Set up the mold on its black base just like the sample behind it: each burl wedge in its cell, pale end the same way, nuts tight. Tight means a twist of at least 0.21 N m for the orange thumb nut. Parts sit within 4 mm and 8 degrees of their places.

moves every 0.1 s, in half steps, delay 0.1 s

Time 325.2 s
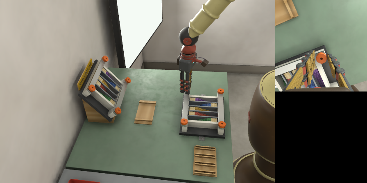C540 R540731528500600499529501596037e606581511

R503498503500388500500
R501498503500386500500
R502498501500386500500
R504498500501386503500
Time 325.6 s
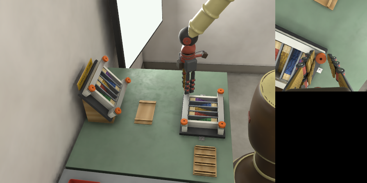C540 R539731529501600500450501586037e606582511

R504498500501386503500
R504496501500386500500
R502498501500386500500
R500498500500386500500
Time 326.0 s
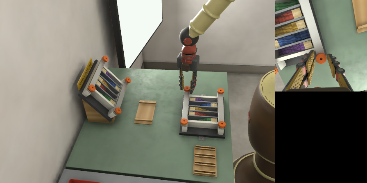C540 R539731528500600500402500521037e606582511

R502498501502386501500
R502496501502386501500
R503496499500386500500
R502496501500392500487
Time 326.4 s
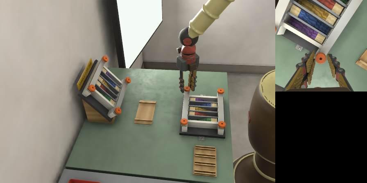C540 R539731528500600501419500442037e606582510

R502496501500422500500
R502498501500458500500
R502496501499484502500
hold
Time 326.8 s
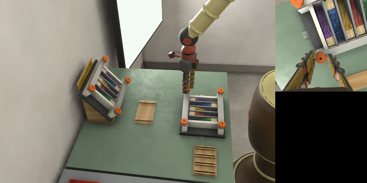C540 R539731527500600501455501411032e606581511

R502496501500500500500
hold
hold
R502496501500500500494
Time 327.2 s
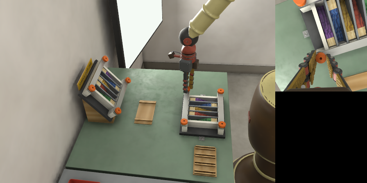C540 R539731527499600501456500410028e606582511

hold
hold
hold
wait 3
R502496501500550500500
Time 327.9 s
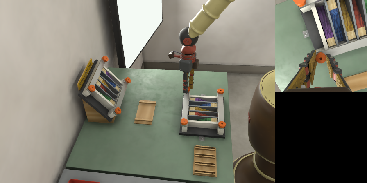C540 R539731527499600501456500410027e606582511

R502496501500600500500
R502496501500620500500
R502496501498622499500
R502496501497622501500
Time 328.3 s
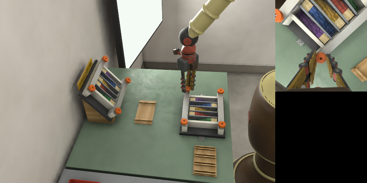C540 R539731528500600501409500458027e606582511

R502496501500622500500
R500496500500624500500
R500496500499624502500
R501496498499622502500
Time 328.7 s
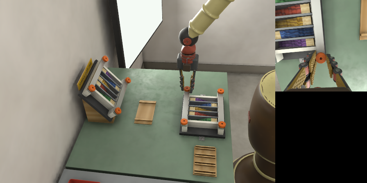C540 R539731529501600500410500544027e606582511

R501496498499622502500
R500494500499624502500
R500494500499624502500
R500494500499622502500
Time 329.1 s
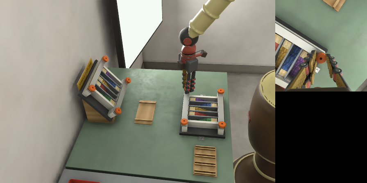C540 R540731529501600500478500598027e606582511

R500494500499622502500
R499494502499624502500
R499494502499624502500
R499494502499622502500
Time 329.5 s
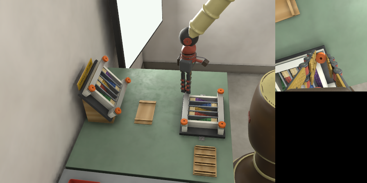C540 R540731528500600499562500578027e606582511

R499494502499622502500
R500494500500624500500
R500494500500624500500
R500494500499622502500
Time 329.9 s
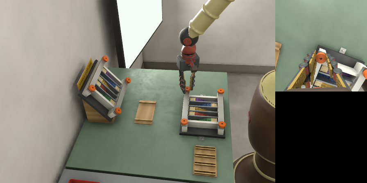C540 R540731528500600499600500500027e606581511

R500494500499622502500
R502494501500622500500
R502494501500624500500
R502494501500624500500
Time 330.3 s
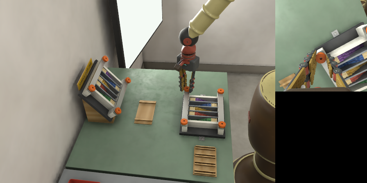C540 R540731527499600500563500423027e606581511

R502494501500616500514
R502494501500582500509
R504494501500546500500
R504494501500518500500
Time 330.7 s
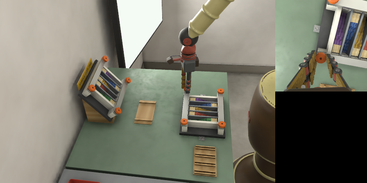C540 R539731527499600500498500400028e606581511

hold
R503500499500500500500
hold
R502498501
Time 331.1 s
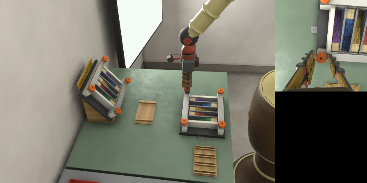C540 R540731527499600500493500400036e606581511

hold
hold
hold
R502498501500454500500
R502498501500408500500
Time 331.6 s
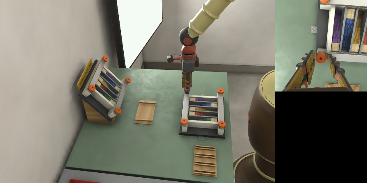C540 R540731527499600500505500400036e606581511

R502496501500388500500
R502496501499386502500
R502496501499386502500
R504496501500386500500
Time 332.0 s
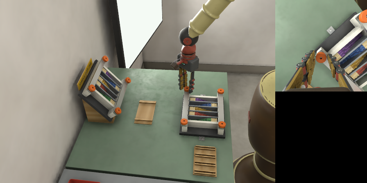C540 R540731527499600500577501436036e606581511

R504496501500386500500
R502498501500386500500
R502498501500386500500
R504498501500386500500
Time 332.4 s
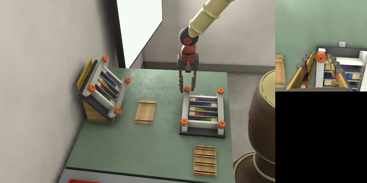C540 R540731528499600499600501503036e606581511

R504498501500386500500
R502498501502386501500
R501498503501386503500
R501496503500386500500
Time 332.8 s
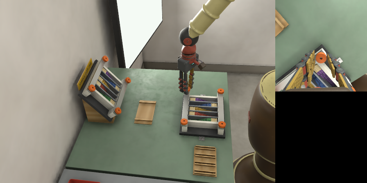C540 R540731528500600500557501582036e606581511

R502496501500386500500
R500496500500386500500
R502496501500386500500
R502496501500386500500
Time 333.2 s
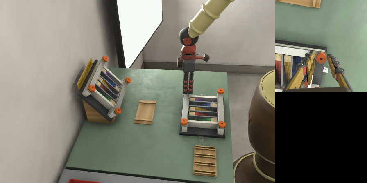C540 R540731528500600499478501597036e606581511

R500498500500386500500
R499498502502386501500
R501498503501386503500
R502496501499386502500
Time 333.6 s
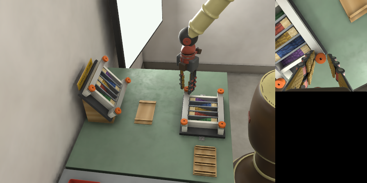C540 R539731528500600500413500549036e606581511

R503496499500388500500
R503496499500386500500
R503498499500386500500
R502498501500386500500
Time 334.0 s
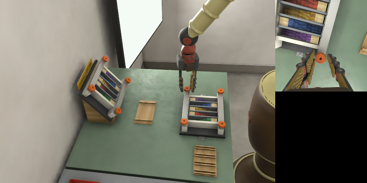C540 R539731528500600500405500469036e606581511

R502498501502386501500
R502498501501392503488
R504496501499422502500
R504496501500458500500
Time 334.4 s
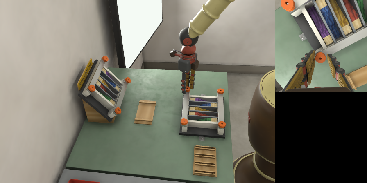C540 R539731527499600501450500414036e606581511

R501498503500484500500
R502498501
hold
R502496501500500500493
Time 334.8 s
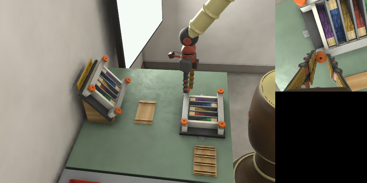C540 R539731528499600501456500410028e606581511

hold
hold
R502496501500546500500
R502496501500592500500
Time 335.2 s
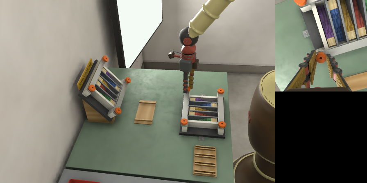C540 R539731528499600501446500416028e606581511

R502496501498612499500
R502496501498614499500
R500496500500614500500
R501496498500614500500
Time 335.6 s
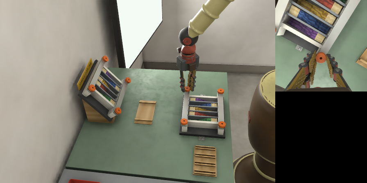C540 R539731528500600501402500482028e606581511

R501496498500614500500
R501496498497614501500
R501496498497614501500
R499496497499616502500
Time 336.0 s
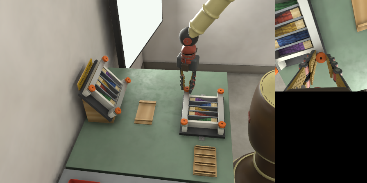C540 R539731529500600500415500552028e606581511

R499496497500614500500
R499496497498614499500
R499496497499614502500
R498496499499614502500
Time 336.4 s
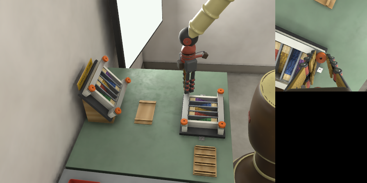C540 R540731529501600500481500598028e606581511

R498496499499614502500
R500496500499614502500
R500498500499614502500
R500498500499614502500
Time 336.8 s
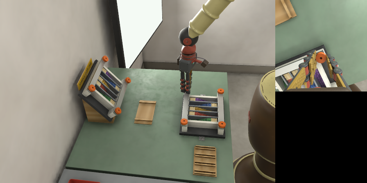C540 R540731528501600499567500574028e606581511

R500496500499614502500
R500496500499614502500
R500496500499616502500
R500498500499616502500
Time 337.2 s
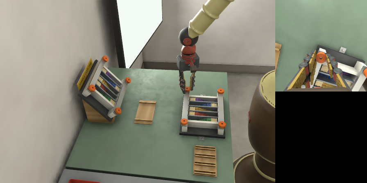C540 R540731528500600499599500510028e606581511

R502498501500614500500
R501498503500614500500
R501498503500614500500
R499496502500614500500
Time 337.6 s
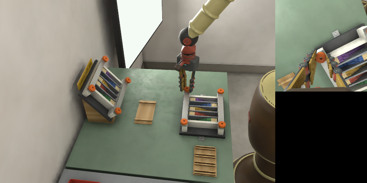C540 R540731527499600500567500426028e606581511

R499496502500614500500
R500496500500608500515
R502496501500578500509
R502496501500542500500
